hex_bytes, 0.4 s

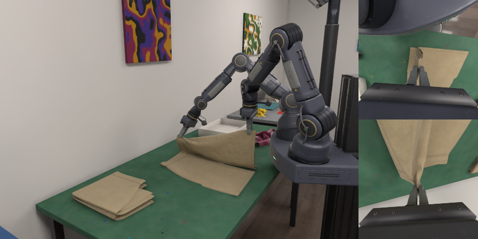R 0 485 1554, -51 86 3, -48 -26 -84, 4. L 339 391 1316, 5 100 8, -51 9 -86, 6. Base. Camera 1416, 0 24 97, 100 2 0

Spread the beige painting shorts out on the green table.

86492A8A299C815768FFF824A348F59017FA802F12800800800
